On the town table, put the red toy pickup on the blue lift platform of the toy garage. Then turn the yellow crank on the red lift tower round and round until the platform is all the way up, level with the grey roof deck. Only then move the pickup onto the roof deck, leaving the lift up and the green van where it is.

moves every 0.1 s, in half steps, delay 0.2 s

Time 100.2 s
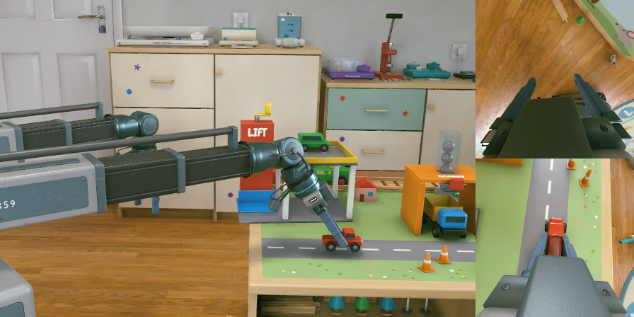C515 R559618517557582498496500400029e502566505 L435629596500600500567500426080e416566580

hold
R495482503499500489500
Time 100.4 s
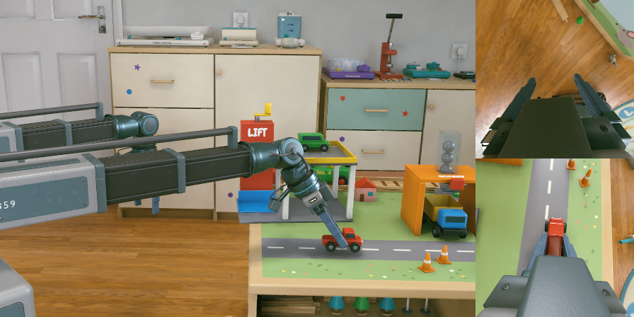C515 R559618517557582498496500400029e502566505 L435629596500600500567500426080e416566580

R485470508499500480500
R458466527498500477500
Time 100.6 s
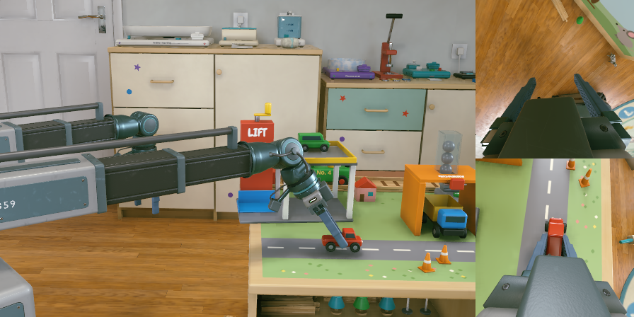C515 R559617517559581498496500400029e500566505 L435629596500600500567500426080e416566580

R431468546499498480500
R413476557499496486500
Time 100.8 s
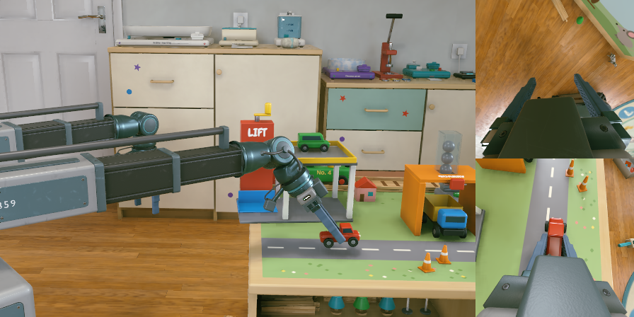C515 R557614518564577497496500400029e497566505 L435629596500600500567500426080e416566580

R409484562501496493500
R408492563
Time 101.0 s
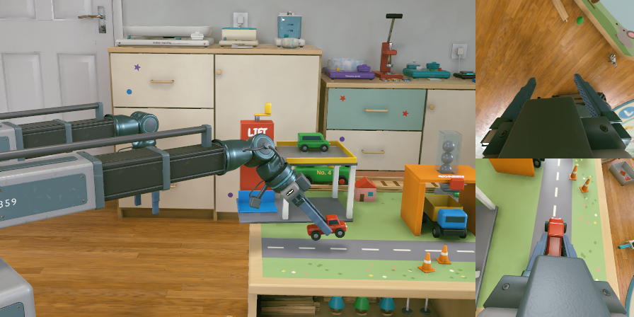C515 R547611525569572498498499400029e483566511 L435629596500600500567500426080e416566580

R408496563501496498500
R410496564500496500500
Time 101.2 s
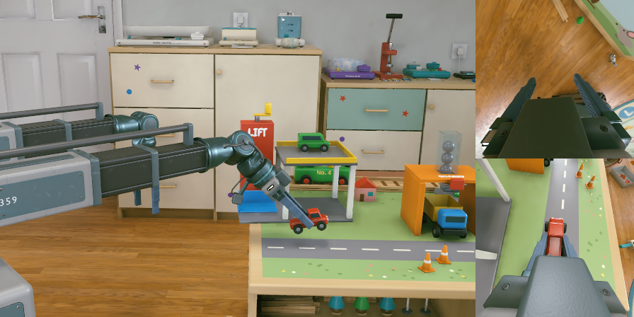C515 R537611532570571499498500400029e474566516 L435629596500600500567500426080e416566580

R411498569500496500500
R420498576500496500500
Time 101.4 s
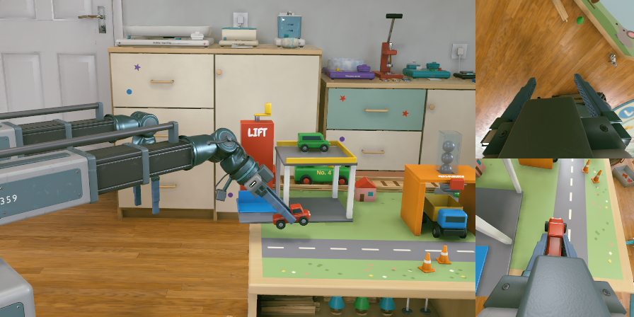C515 R528610539571571500500500400029e466566520 L435629596500600500567500426080e416566580

R429498584502496501500
R454500595
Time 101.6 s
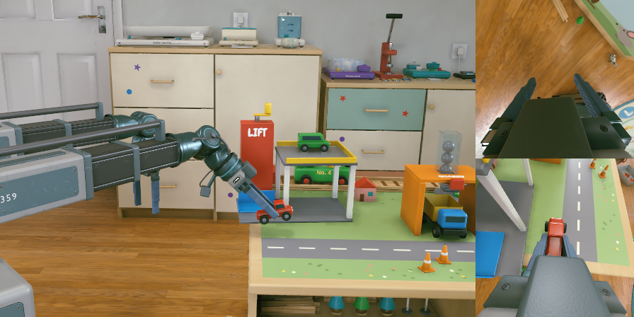C515 R519610546571571501501500400029e459566526 L435629596500600500567500426080e416566580

R480502602500498503500
R505504607499498504500
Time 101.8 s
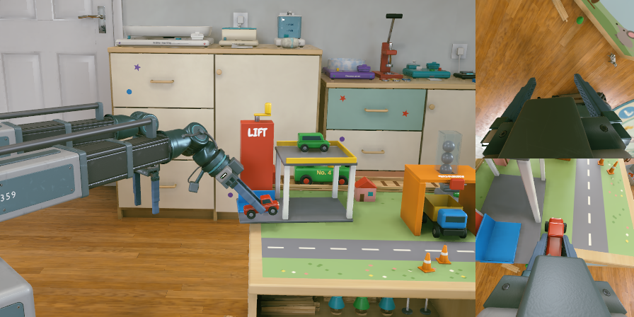C515 R513611556570571502502500400029e454566535 L435629596500600500567500426080e416566580

R513504604499498504500
R513504580502498504500
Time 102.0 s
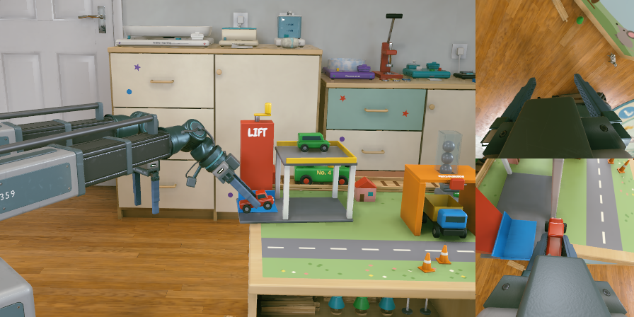C515 R513611567569572502503499400029e456566545 L435629596500600500567500426080e416566580

R504502551502498504500
R500498521
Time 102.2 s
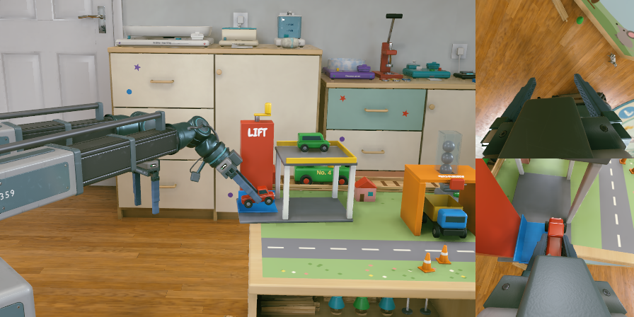C515 R515612577568573502503500400029e459566554 L435629596500600500567500426080e416566580

hold
hold
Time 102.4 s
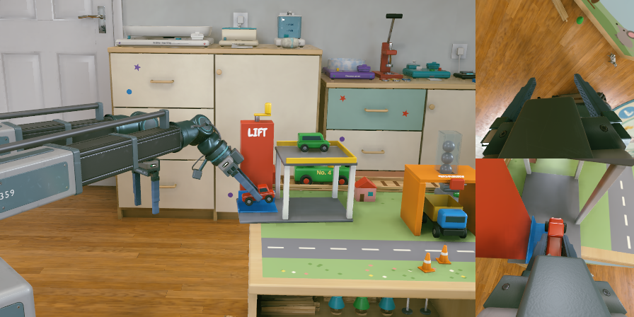C515 R515612580567574502504500400029e459566557 L435629596500600500567500426080e416566580

R500496497
hold
R500504503499500504500
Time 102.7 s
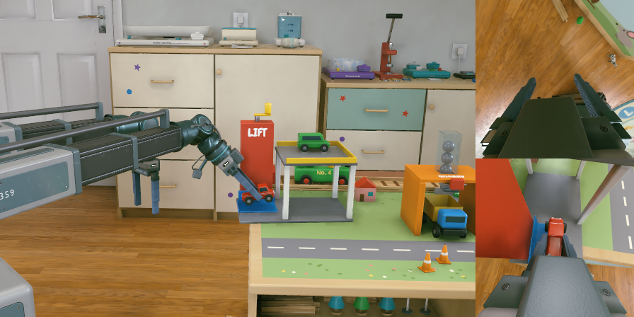C515 R515612580567574503504500400029e459566557 L435629596500600500567500426080e416566580

R501510508499498510500
R501516508501498514500
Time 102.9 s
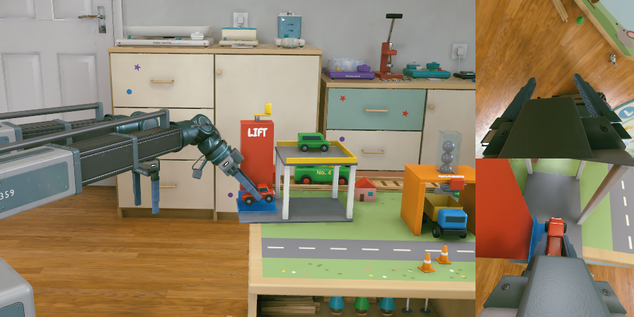C515 R515613580566575502504500400029e460566557 L435629596500600500567500426080e416566580

R499518504501500517500
R499514502499500513500
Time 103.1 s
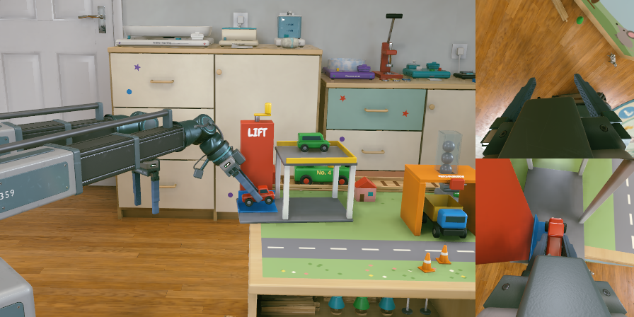C515 R515615581563578503505500400029e462566558 L435629596500600500567500426080e416566580

R500508500499500510500
R498502499
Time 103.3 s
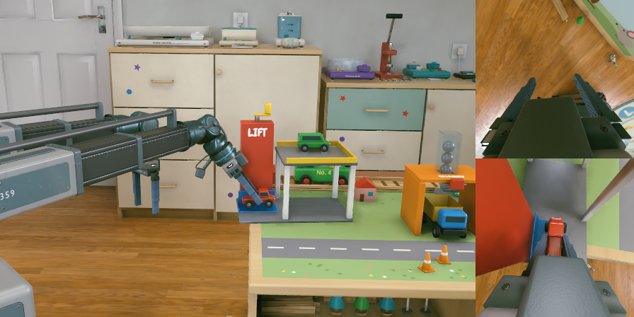C515 R515617581558581503504500400029e465566558 L435629596500600500567500426080e416566580

hold
hold
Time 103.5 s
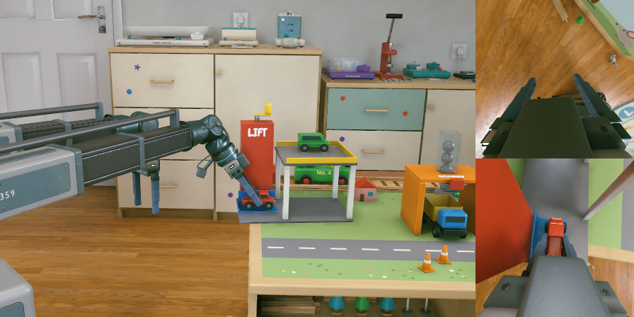C515 R515618581557582503504500400029e466566558 L435629596500600500567500426080e416566580

hold
R500496500500500500512
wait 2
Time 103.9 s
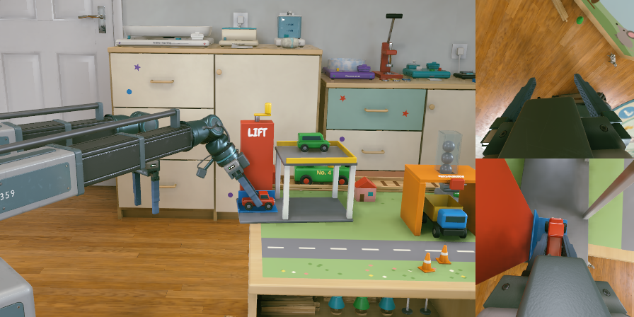C515 R515618581557582502504500400029e465566559 L435629596500600500567500426080e416566580

hold
hold
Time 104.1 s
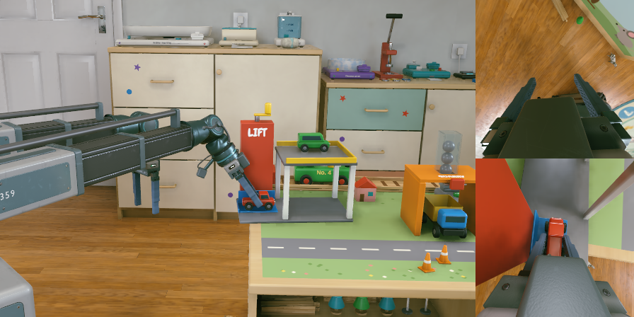C515 R515618581557582502504500400041e466566559 L435629596500600500567500426080e416566580

hold
hold
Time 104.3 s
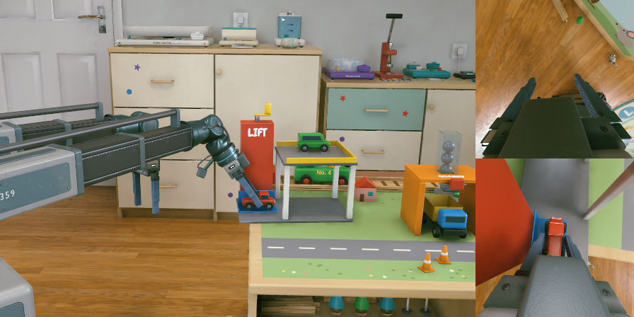C515 R515618581557582502504500400041e466566559 L435629596500600500567500426080e416566580

hold
hold
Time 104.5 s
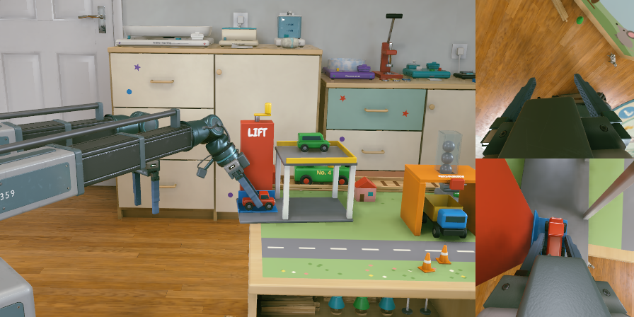C515 R515618581557582502504500400041e466566559 L435629596500600500567500426080e416566580

R498492499 L498492499
R498482499e500486500 L498482499e500486500
R498470499e500476500 L500472500e500476500
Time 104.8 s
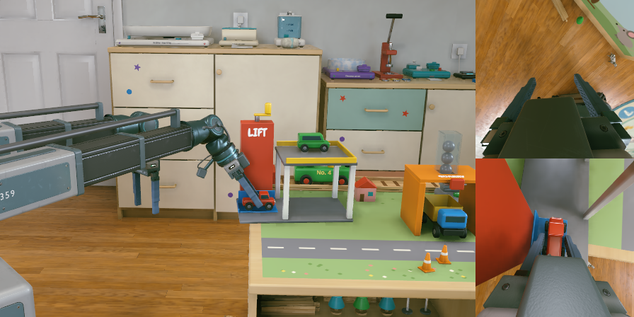C515 R515618581557582502504500400041e466566559 L435629596500600500567500426080e416566580

R500462500e500466500 L500462500e502466501
R500452500e500460500 L500454500e500460500
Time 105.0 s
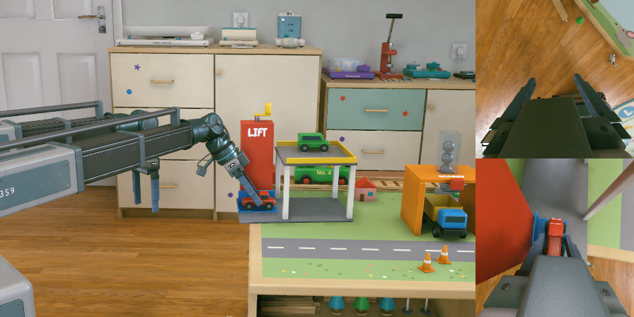C515 R515615581557582502504500400041e465563559 L435626596500600500567500426080e416563580

R500444497e497454500 L498444499e500454500
R500436497e493454499 L498436499e500454500
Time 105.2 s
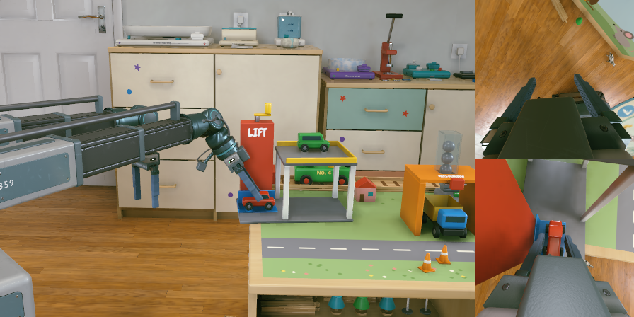C515 R515611581557582502504500400041e465559559 L435622596500600500567500426080e416559580

R500438500e494454500 L498438499e500454500
R500440500e496454502 L500436500e500454500
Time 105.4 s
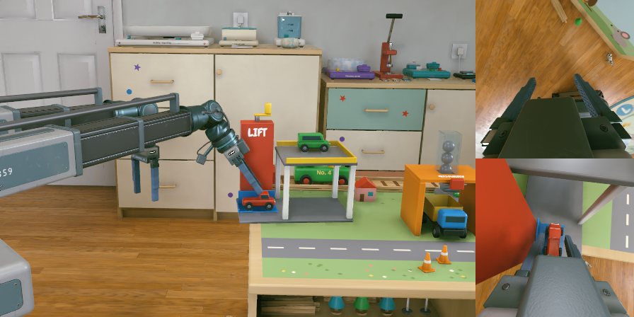C515 R515605581558582502504500400041e465554558 L435617596500600500567500426080e416554580

R498442499e499454502 L500438500e500454500
R498444499e500454500 L500438500e500454500
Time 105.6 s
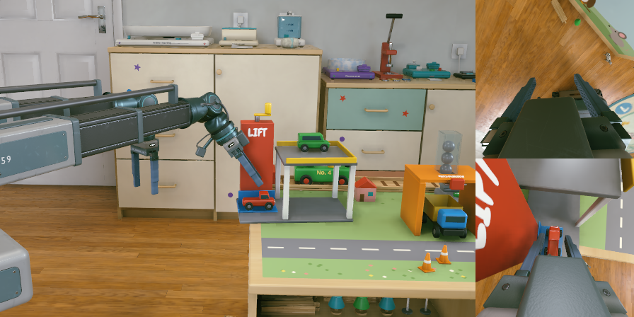C515 R515600581558581502504500400041e465549558 L435612596500600500567500426080e416549580

R498440499e499454502 L498436499e500454500
R500442500e499454502 L500436497e500454500
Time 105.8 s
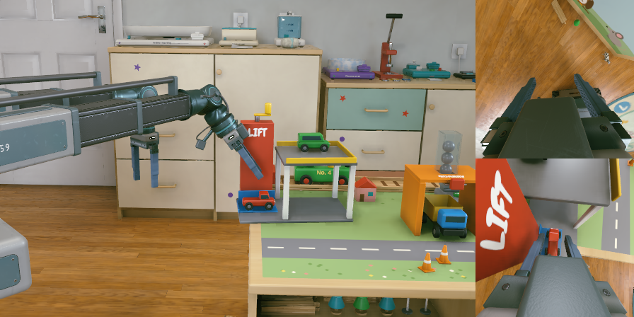C515 R515595581558581503504500400041e465544558 L435607596500600500567500426080e416544580

R500440500e499454502 L500436497e500454500
R500442500e500454500 L500436500e500454500
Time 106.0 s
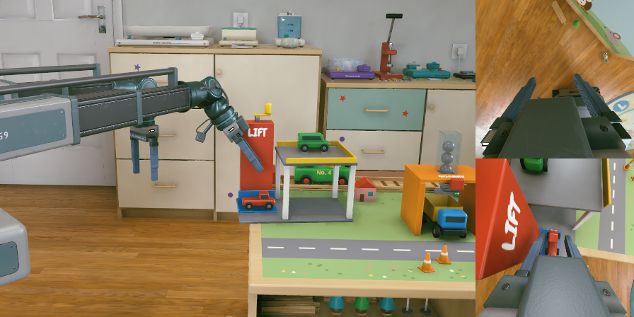C515 R515590581558581502504500400041e464539558 L435602596500600500567500426080e416539580

R500444497e500454500 L500438500e500454500
R500444497e500454500 L498438499e500454500
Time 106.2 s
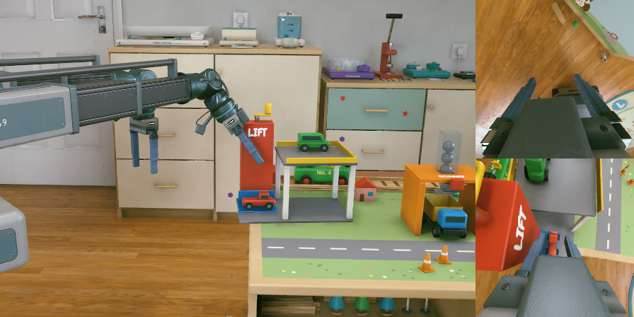C515 R515585581558581502504500400041e465534559 L435597596500600500567500426080e416534580

R498442499e498454499 L498436499e500454500
R498440499e497454500 L498436499e500454500
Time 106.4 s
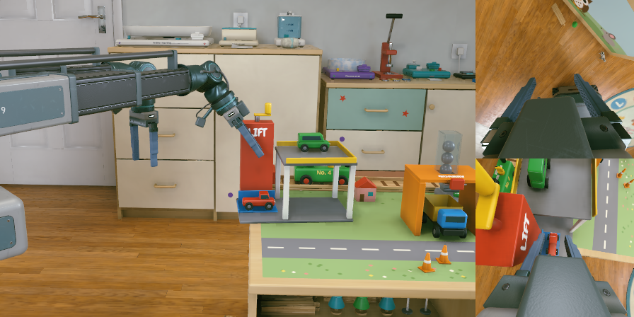C515 R515580581558581502504500400041e465529558 L435592596500600500567500426080e416529580

R498440499e497454500 L500436500e500454500
R498442499e500454500 L500438500e500454500
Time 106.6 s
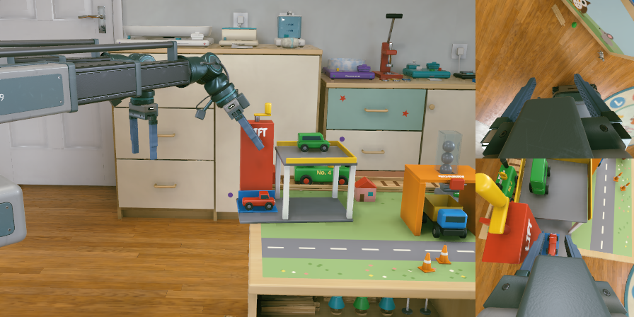C515 R515575581558581502504500400041e465524558 L435587596500600500567500426080e416524580

R500444500e502454501 L498438499e500454500
R500444500e502454501 L498438499e500454500
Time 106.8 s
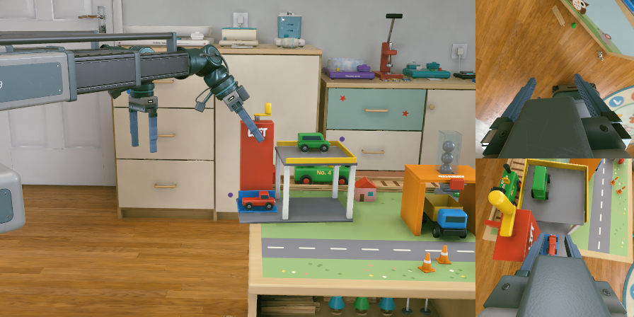C515 R515570581558581503504500400041e464519558 L435582596500600500567500426080e416519580

R500444497e502454501 L500440497e500454500
R500450497e503454500 L501444498e500454500
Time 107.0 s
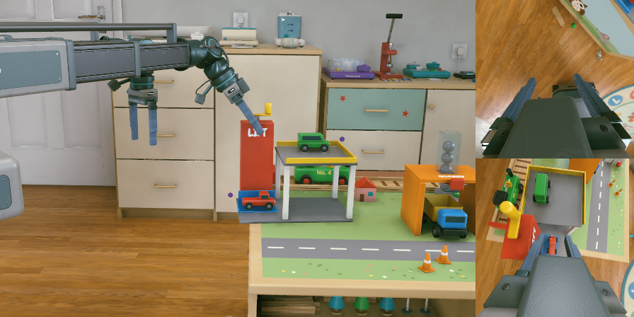C515 R515566581558581502504500400041e465516558 L435578596500600500567500426080e416516580

R498458499e507458501 L498454499e500458500
R500470500e504472501 L498468499e500472500
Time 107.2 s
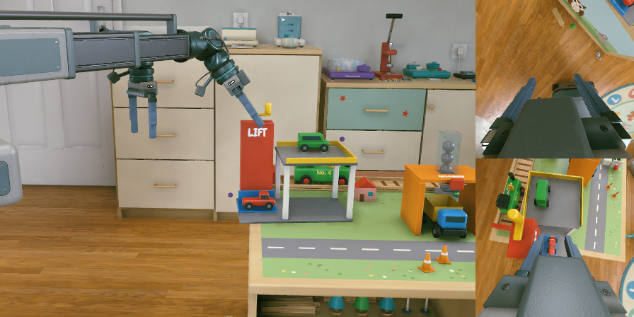C515 R515560581557582502504500400041e465509558 L435572596500600500567500426080e416509580

hold
hold
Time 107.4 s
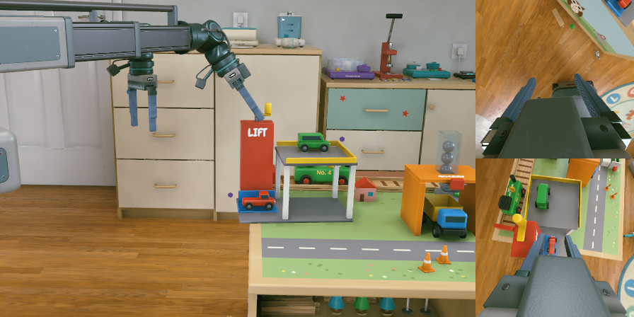C515 R515557581557582502504500400041e465505559 L435568596500600500567500426080e416505580

R497496503500500500460 L500498500
R493494520
